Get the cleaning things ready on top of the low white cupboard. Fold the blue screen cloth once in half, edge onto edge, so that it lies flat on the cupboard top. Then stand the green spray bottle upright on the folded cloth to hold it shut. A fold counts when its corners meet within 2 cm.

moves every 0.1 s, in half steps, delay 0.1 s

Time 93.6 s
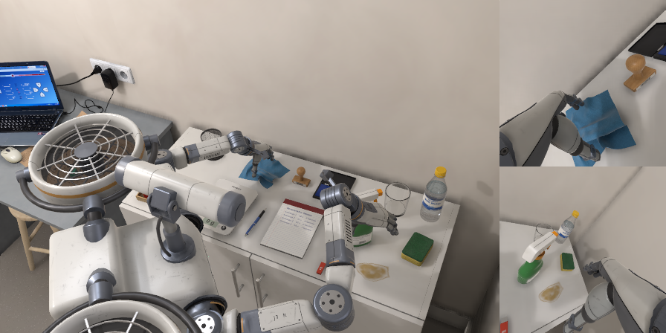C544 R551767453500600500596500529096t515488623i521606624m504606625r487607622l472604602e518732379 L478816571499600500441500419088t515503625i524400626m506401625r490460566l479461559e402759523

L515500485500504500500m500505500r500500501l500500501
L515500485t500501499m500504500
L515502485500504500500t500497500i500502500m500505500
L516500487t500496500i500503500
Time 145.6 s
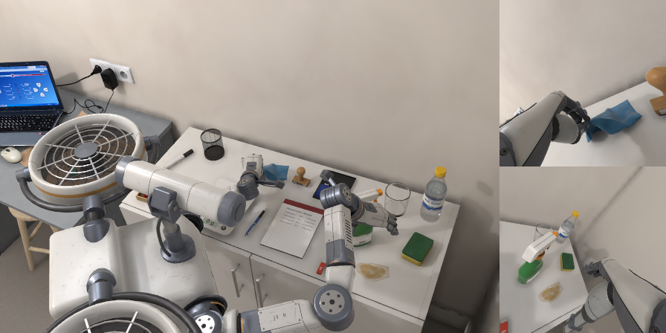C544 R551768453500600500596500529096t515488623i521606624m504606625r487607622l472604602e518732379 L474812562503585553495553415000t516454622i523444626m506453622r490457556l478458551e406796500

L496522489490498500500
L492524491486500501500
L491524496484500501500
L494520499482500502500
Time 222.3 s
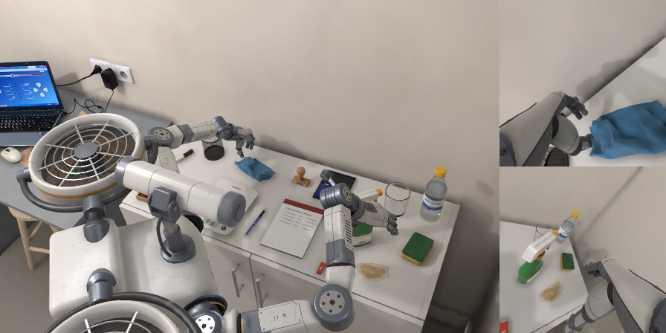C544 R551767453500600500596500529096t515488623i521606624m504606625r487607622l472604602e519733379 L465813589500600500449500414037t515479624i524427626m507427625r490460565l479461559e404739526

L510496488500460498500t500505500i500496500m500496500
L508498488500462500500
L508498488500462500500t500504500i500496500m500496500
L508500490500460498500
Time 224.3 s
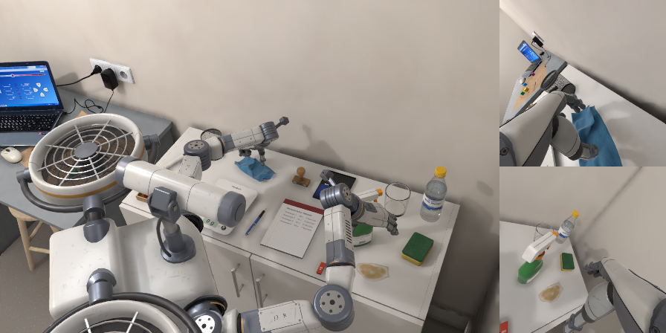C544 R551767453500600500596500529096t515488623i521606624m504606625r487607622l472604602e519733379 L473814580500600500571501429072t515497624i524410626m507410625r490460565l479461559e431756528

hold
L500510500
L500520500
L500528502
L498530502
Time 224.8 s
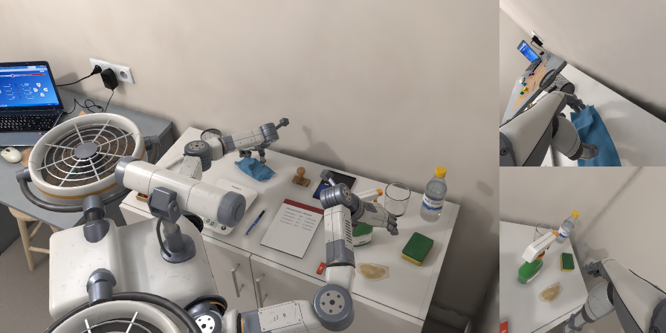C544 R551767453500600500596500529096t515488623i521606624m504606625r487607622l472604602e519733379 L473816580500600500571501429072t515497624i524410626m507410625r490460565l479461559e432757528

L498528500
L500522500
L500514500
L500508500
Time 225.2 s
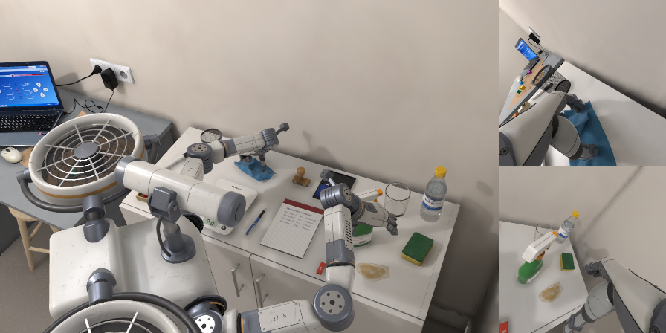C544 R551767453500600500596500529096t515488623i521606624m504606625r487607622l472604602e519733379 L473822580500600500571500429072t515497624i524410626m507410625r490460565l479461559e433759527

hold
L502508500
Lt501499500
hold
Lt501502501i500497500m499497501
L502508498m499496501
L505508497t502505500i500495499m500493500
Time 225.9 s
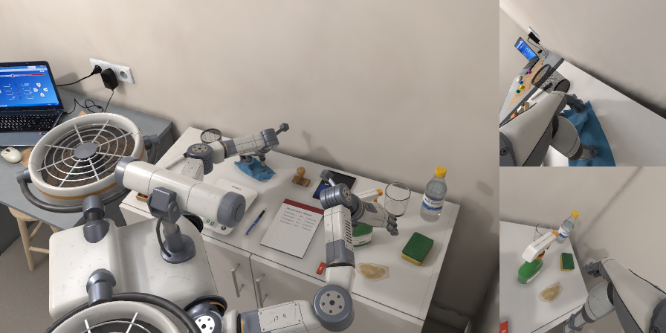C544 R551767453500600500596500529096t515488623i521606624m504606625r487607622l472604602e519733379 L473822580500600500571500429073t514497624i524410626m506410625r490460565l479461559e433759527

L505510495500498500500t502505500i500497500m500494500
L505510495t502507500i500495500m500492500
L507508494500498502500t502507499i500497500m500493500
L507508494t501509499i500496500m500491500
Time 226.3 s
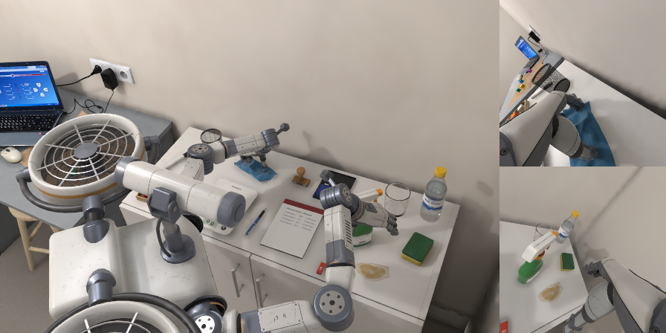C544 R551767453500600500596500529096t515488623i521606624m504606625r487607622l472604602e519733379 L473822580501600500572500430082t515501625i524404625m506404625r490460565l479461559e433759527

L507510494t501509498
L507508494500498500500t501510497i500496500m500493499
L507508494m500497499
L507508494t501509497i500496499m500495499
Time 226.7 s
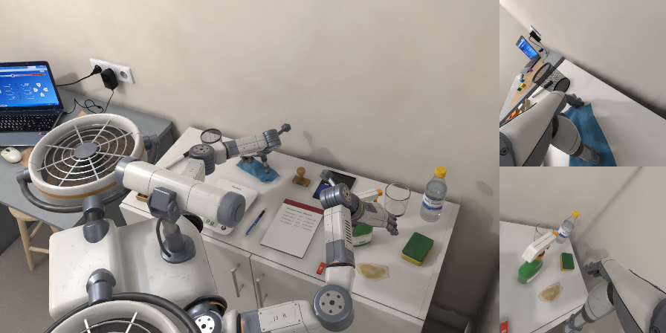C544 R551767453500600500596500529096t515488623i521606624m504606625r487607622l472604602e519733379 L474822579500600500572500431095t515508624i524399625m506396625r490460565l479461559e434760527

L505506495500498500500m500497500
L505504495498498500500
L505504497t500501499m500499501
Lt500498500
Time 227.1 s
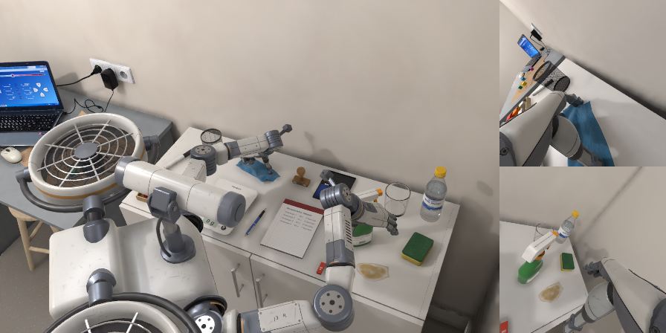C544 R551767453500600500596500529096t515488623i521606624m504606625r487607622l472604602e519733379 L475823578500600500573500432096t516516621i524396624m507392624r490460565l479461559e436760527

Lt501496501m500502501
L500504500t500495501m500503501
Lt501495501m500504501
Lt500495501
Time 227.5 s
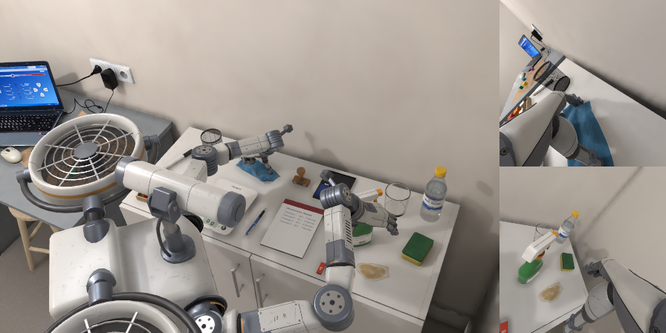C544 R551767453500600500596500529096t515488623i521606624m504606625r487607622l472604602e519733379 L476823578499600501573501432096t516513622i524395624m506391625r490460565l479461559e436760526

L500498500t498496501m500505501
L500490500t502497501m500505501
L502480498t497498501m500504501
L502472498t499499502i500503501m500503500
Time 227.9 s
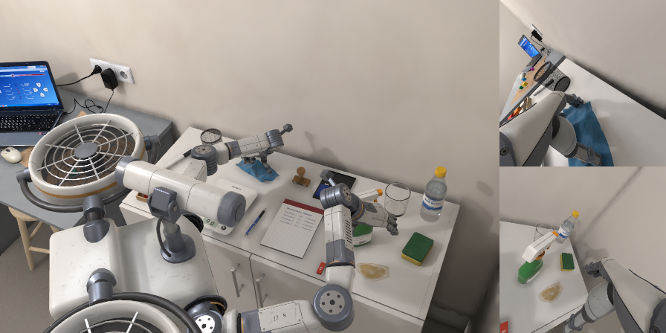C544 R551768453500600500596500529096t515488623i521606624m504606625r487607622l472604602e519733379 L476822578500600500573500432096t516509622i524395624m506396626r490460565l479461559e436760527

L502478502500504500500t496499501
L503490504500508500500t501497501i500505501
L505496503500512500500t501495501i500504501m500501500
L505496503500514500500t501498500i500503500m500501500
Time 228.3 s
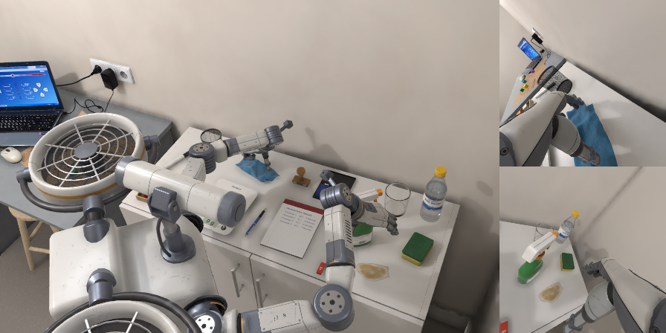C544 R551767453500600500596500529096t515488623i521606624m504606625r487607622l472604602e519733379 L476818578500600500571500430094t514507624i524399625m506398626r490460565l479461559e435758527

L507496505498514498500t500497500i500503500m500504500
L507496505498516498500t500496500i500504500
L507496505500516500500t500496500i500504500m500504500
L507496505500516500500t500496500i500504500m500504500e493488504
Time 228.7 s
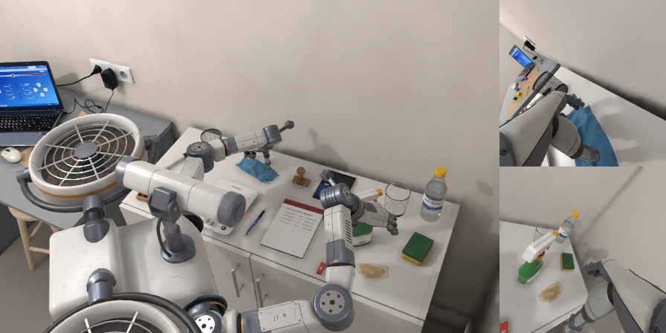C544 R551767453500600500596500529096t515488623i521606624m504606625r487607622l472604602e519733379 L478817579500600499563499422085t515503625i524404626m506402626r490460565l479461559e433758528

L507498505500516500500t500496500i500504500m500504500
L507496505500516498500t500496500i500504500m500504500
L507496503498514498500m500505500
L507496503498512500500t500497500i500501500m500502500
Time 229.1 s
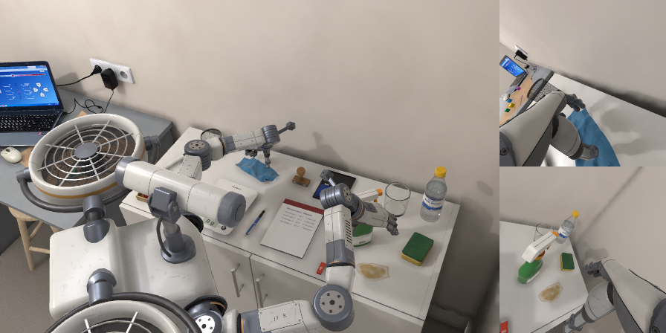C544 R551767453500600500596500529096t515488623i521606624m504606625r487607622l472604602e519733379 L479816580501600499553499415075t515498625i524409626m506406626r490460565l479461559e431756528

Lt501489500i500505500m500505499r500500498l500499498
Lt500498500i500501500m500501500r500500501l501500500
Lt500503500i500499500l500500501
hold
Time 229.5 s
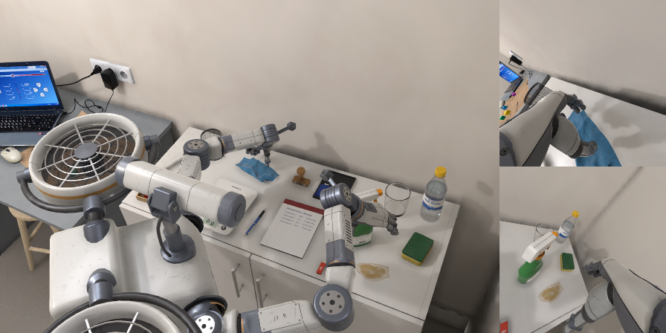C544 R551767453500600500596500529096t515488623i521606624m504606625r487607622l472604602e519733379 L480815580500600498548498413063t515490625i524413626m506411625r490460565l479461558e431756528

Lt500505500i500497500m500498500
L500512500
L500524500
L502530500
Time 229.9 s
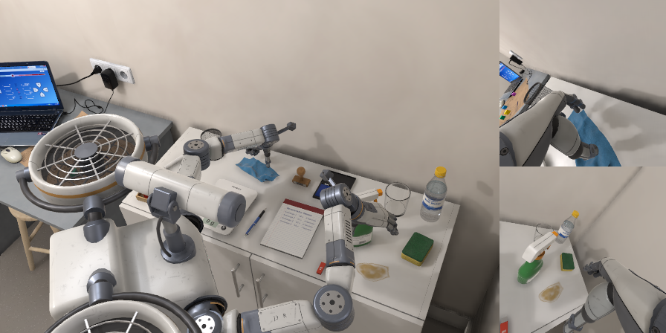C544 R551767453500600500596500529096t515488623i521606624m504606625r487607622l472604602e519733379 L480816580501600498549498413073t515497625i524409626m506409625r490460566l478461560e431756528

L502530500502500500500
L500524500
L500516500t500503500i500497500m500498500
L502510498500498500500m500497500
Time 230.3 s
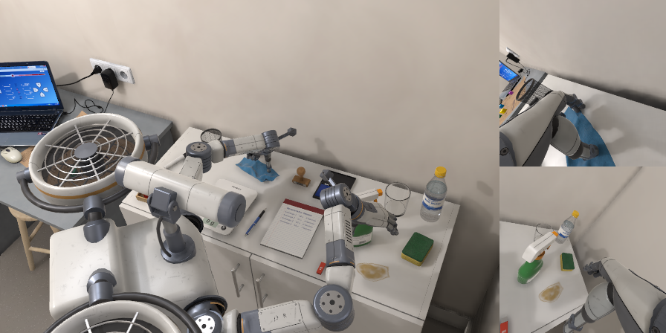C544 R551767453500600500596500529096t515488623i521606624m504606625r487607622l472604602e519733379 L480822580501600499549499413074t515498625i524409626m506409625r490460566l478461560e432758528

L503510495t500505499i500496499m500494500
L505510495498498500500t500505499m500494500
L505510493t501506500i500497500m500493501
L505510493t501506500i500497501m500493501
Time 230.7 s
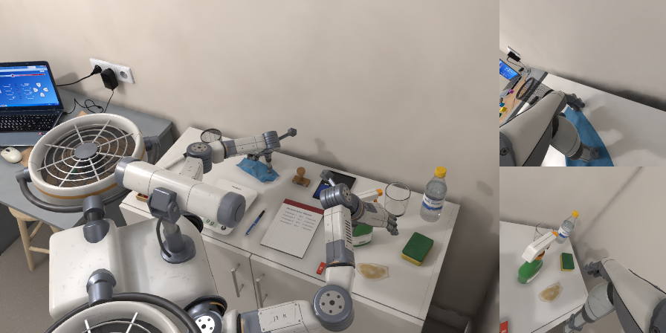C544 R551767453500600500596500529096t515488623i521606624m504606625r487607622l472604602e519733379 L481822580501600499550499414082t514502624i524405625m506405625r490460566l478461560e433758527

L503510495498498500500t501505500m501493501
L503510495i500499500
hold
Lt501498500m500500501
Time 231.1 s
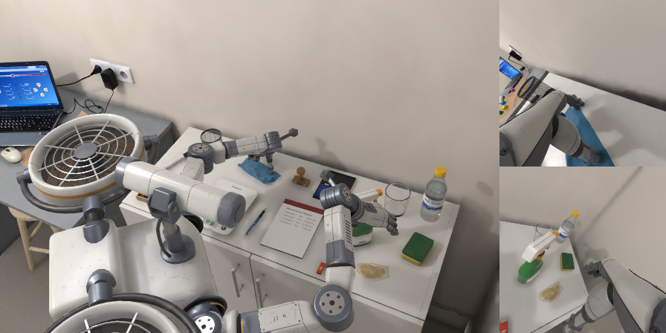C544 R551767453500600500596500529096t515488623i521606624m504606625r487607622l472604602e519733379 L481822579501600499551499414091t515507624i524402626m507401625r490460566l478461560e433759527

Lt500492501i500502500m500504500r500500498l501500498
Lt500488502i500504501m500506500
L502510498t500492502i500502501m500505500
L501510496t500499501i500498500m500501501l500500501
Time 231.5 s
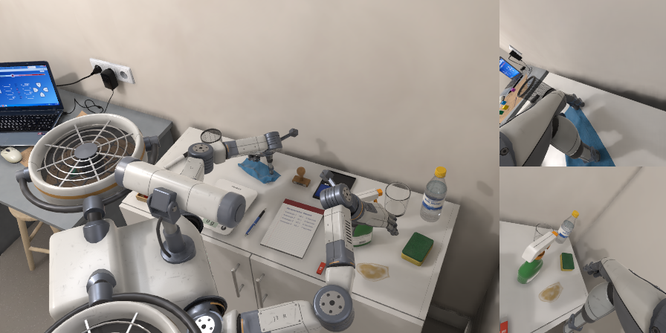C544 R551767453500600500596500529096t515488623i521606624m504606625r487607622l472604602e519733379 L481822579501600499551499414086t515503625i524403626m507402625r491460565l479461558e433759527

L502512498t501505499i500495499m500496500r500500501
L502512498t501506499
L502506498t501506498m500495500
L500496498t501504499
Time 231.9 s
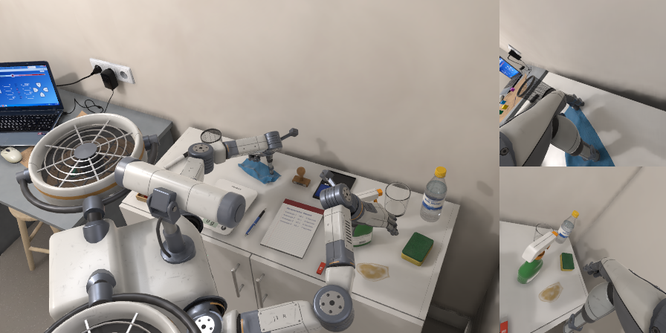C544 R551767453500600500596500529096t515488623i521606624m504606625r487607622l472604602e519733379 L482822579501600499551498414089t514505625i524400626m507401625r491460565l479461559e434759527

L500482498m499496501
L500470498t500498500i500503500m499501500
L498476500500504500500t500491502i500504501m500505500
L497490505500512500500t500496500i500502500m500502500
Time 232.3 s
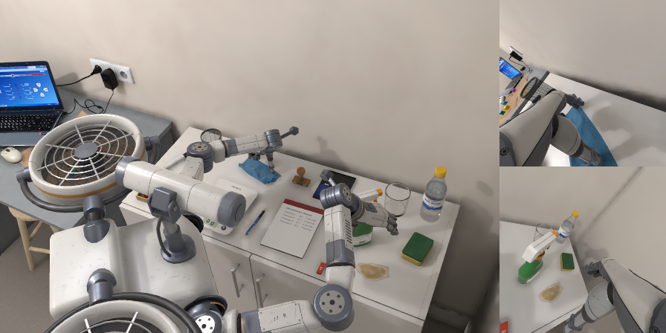C544 R551767453500600500596500529096t515488623i521606624m504606625r487607622l472604602e519733379 L482819578501600499551499414094t515508624i524400625m506398625r491460565l479461559e433758528

L493498508500520500500t500496500i500503500m500505500
L489498508500528500500t500493501i500503500l500500499
L489496508500532500500t500499500i500501500m500502500l500500501
L490496510500534500500t500498500i500501500m500502500l500500501
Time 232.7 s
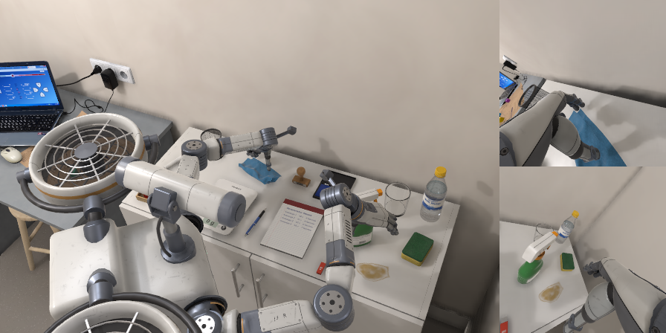C544 R551767453500600500596500529096t515488623i521606624m504606625r487607622l472604602e518733379 L480817580501600499539499408082t515501625i524405626m506404625r491460565l479461559e428755528

L492496510500534500500t500489500i500506500m500506500r499500499l500500499
L490498510500532500500t500495499m500505500r499500501l501500500
L490498510500532500500t500499499i500503499m500505500r500500501
L490498510500532500500t500500499i500503499m500505500l500500501
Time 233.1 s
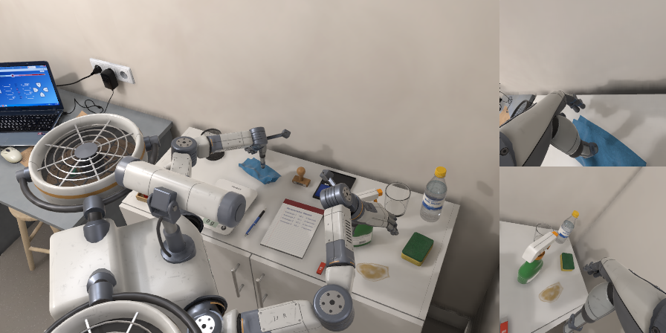C544 R551767453500600500596500529096t515488623i521606624m504606625r487607622l472604602e519733379 L478816582500600499515499401068t515492625i524410626m506409625r490460565l479461559e420752529

L490496510500534500500t500496500i500504500m500505500
L490496510500534500500i500506500m500505500
L490496510502532500500t500495500i500506500m500505500
L490496510502532500500t500496500i500505500m500505500
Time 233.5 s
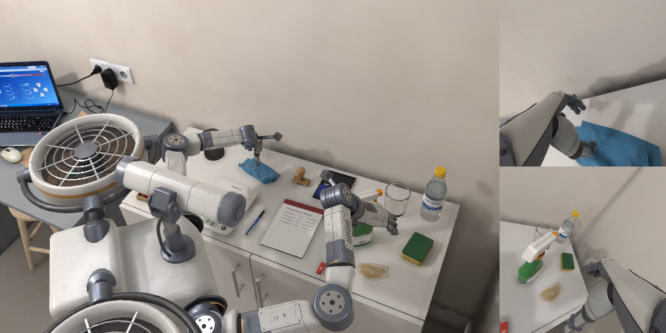C544 R551767453500600500596500529096t515488623i521606624m504606625r487607622l472604602e519733379 L476816584500600499489499401062t515491624i524414625m506414625r490460566l479461560e414748528

L491496508500532500500t500496500i500505500m500505500
L492496510498532500500t500496500i500505500m500505500
L490498510500532500500t500496500i500505500m500505500
L488498511500534500500t500496500i500505500m500505500
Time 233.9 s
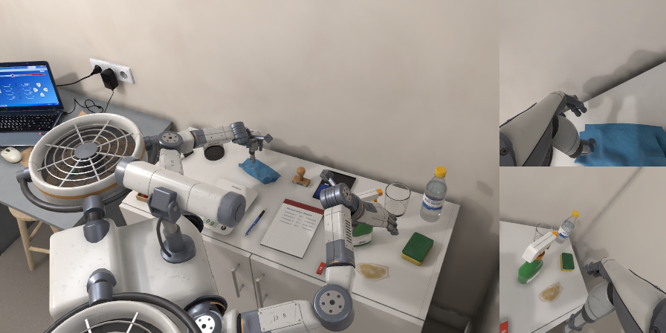C544 R551767453500600500596500529096t515488623i521606624m504606625r487607622l472604602e519733379 L474815586500600499466499406050t515486624i524421625m506420625r490460566l479461560e410745528

L488496511500534500500t500496500i500504500m500505500
L490496510500532500500t500493500i500505500m500505500
L490496510502532502500t500496500i500504500m501505500
L490496510502534502500t500493500i500504500m501505500
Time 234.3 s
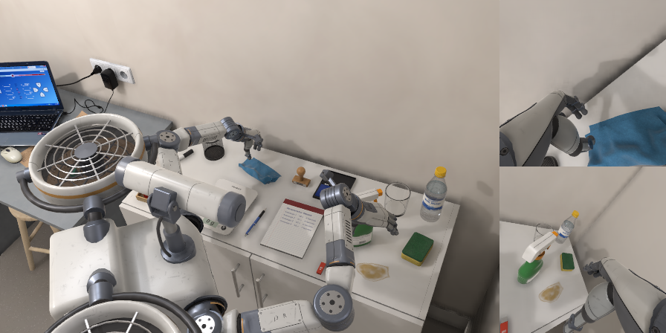C544 R551767453500600500596500529096t515488623i521606624m504606625r487607622l472604602e519733379 L472815588500600499444499417039t515481624i524427625m506427625r490460566l479461560e408743527

L490496510500534500500t500496500i500504500m500505500
L492498510500534500500t500496500i500504500m500504500
L493498508500528502500t500499500i500500501m500501500
L495498505500520500500t500489497i499504499m500505498r500500498l500500498
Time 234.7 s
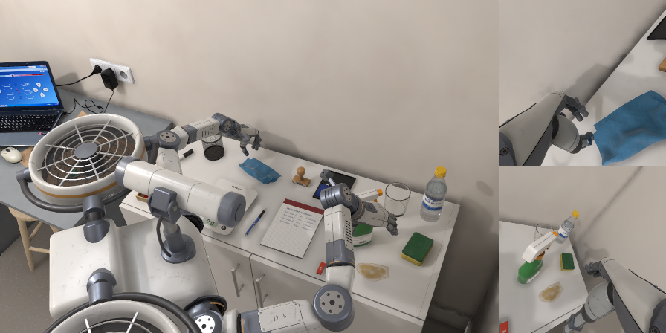C544 R551767453500600500596500529096t515488623i521606624m504606625r487607622l472604602e519733379 L470814590500600500425500433028t516475624i524432625m506433625r490460566l479461560e409744527

L498498502500512500500t500497500i500501500m500502500r499500500l500500499
L498500500t500489497i499506498m500506498r500500498l500500498
Lt500502500i501500500m500500501r500500501l501500501
Lt499503501m500498501
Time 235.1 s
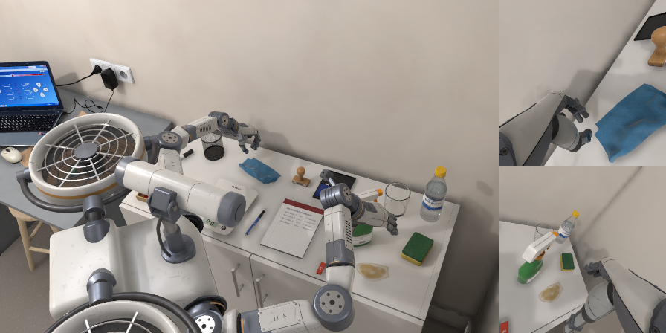C544 R551767453500600500596500529096t515488623i521606624m504606625r487607622l472604602e519733379 L469813591500600500419500441018t516469623i523435625m506436624r490460565l478461559e410745528

Li501498501
L500508500
L498518498502500498500
L498528498
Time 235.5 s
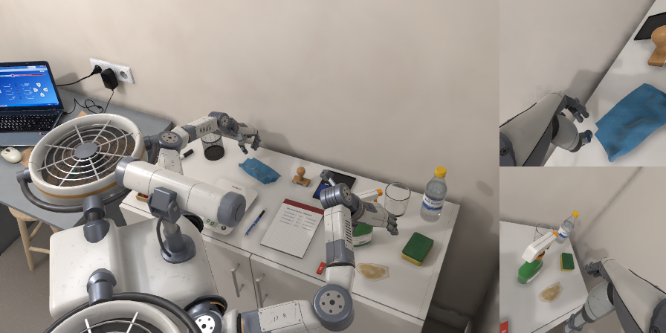C544 R551767453500600500596500529096t515488623i521606624m504606625r487607622l472604602e519733379 L469814591500600500419500441022t515472624i524434625m506435625r490460566l479461560e410745528

L498532498
L500532498502500500500
L502524498
L500516498
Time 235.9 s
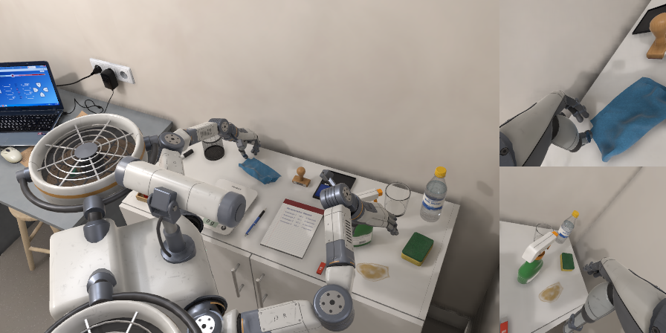C544 R551767453500600500596500529096t515488623i521606624m504606625r487607622l472604602e519733379 L469821591501600501419502441022t515472624i524434625m506435625r490460566l479461560e411747528

L500512500
L500508500
hold
hold
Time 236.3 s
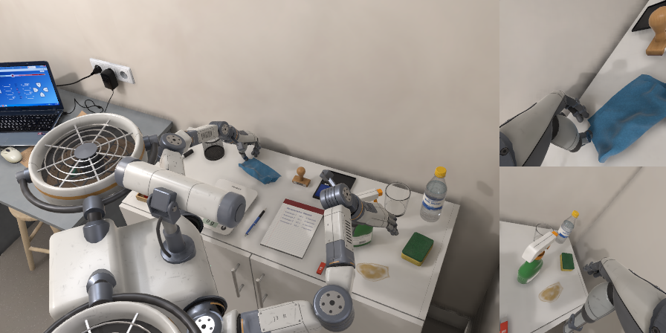C544 R551767453500600500596500529096t515488623i521606624m504606625r487607622l472604602e519733379 L469822591501600501419502441022t515472624i524434625m506435625r490460566l479461560e411747528

L502508502t500498500m500501500
L504508501t500492498i499503499m500504498r500500499l500500499
L506508501t501481495i499509498m499509497r500500497l500500498
L509510502t502478493i499510497m499509496l500500497
L509506502t503476490i498511496m499510495r500500497
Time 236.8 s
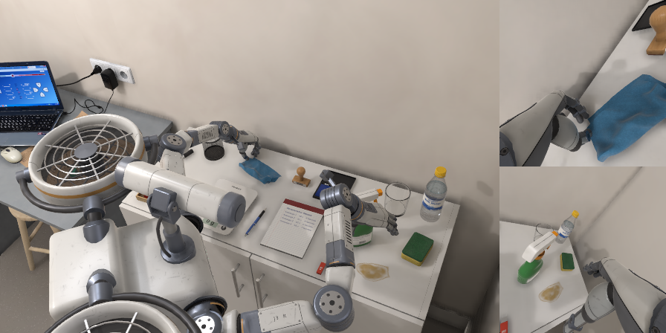C544 R551767453500600500596500529096t515488623i521606624m504606625r487607622l472604602e519733379 L469823591501600501419502441012t515465623i523437624m506439624r490460565l479461559e412748528

L506504499t503479490i498512496m500511496r500500497l501499497
Lt502485493m500508497r500500497
L502504500m500507498r500500497l501499498
L502504500t502488494i499510497r500500497l500500498
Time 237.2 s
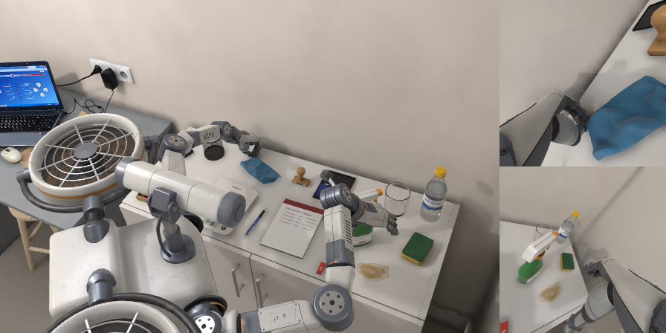C544 R551767453500600500596500529096t515488623i521606624m504606625r487607622l472604602e519733379 L470823591501600501419502441000t516450618i523443623m506447621r490460561l479460555e413749528

Lt501493497i499508498m500504499l500500498
Lt501495499i499506499m500502500
L502500500t500501501i500502500m500500501r500500501l500500501
L504496501t499512504i500495501m500493502r500500502l501501502
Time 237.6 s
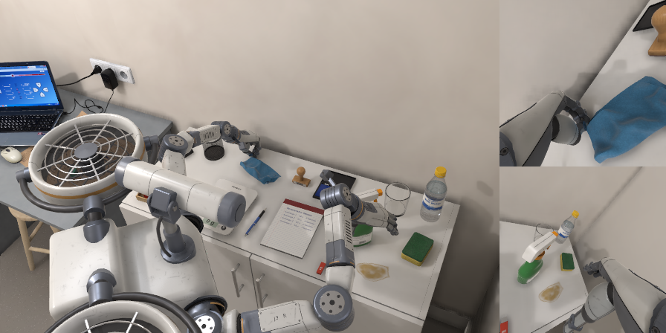C544 R551767453500600500596500529096t515488623i521606624m504606625r487607622l472604602e519733379 L471823591502600502419502441000t516450619i523445624m506448622r490460559l479460553e413749528

L505492503t499519505i501491501m500488503r500500505l500501505
L503488505i500493501m500490503
L503482504t499515502i500491501m500490501l500500503
L502478500t500507500i500495500m500495500r500500502l500500502
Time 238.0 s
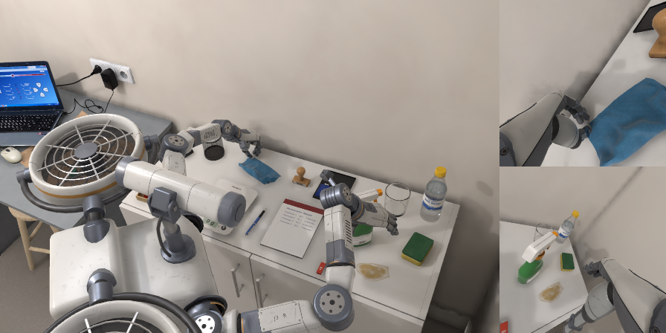C544 R551767453500600500596500529096t515488623i521606624m504606625r487607622l472604602e519733379 L471821592501600501419502441014t515466624i524437625m506437625r491460563l479461557e413749528

L498472498t500507500i500494500m500494500
L495466497r500500502
L497468495
L497476496
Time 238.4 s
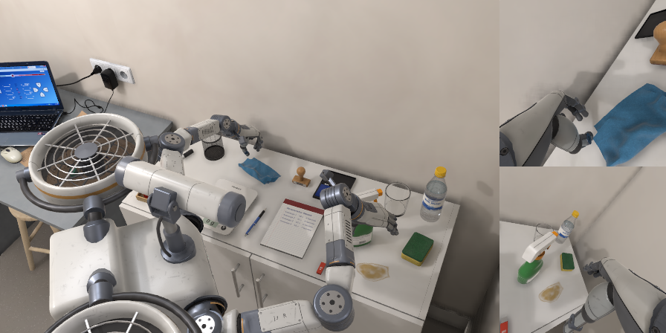C544 R551767453500600500596500529096t515488623i521606624m504606625r487607622l472604602e519733379 L471816592501600501419502441030t515475624i523431625m506430625r491460565l479461559e411746528

L498488498
hold
hold
hold
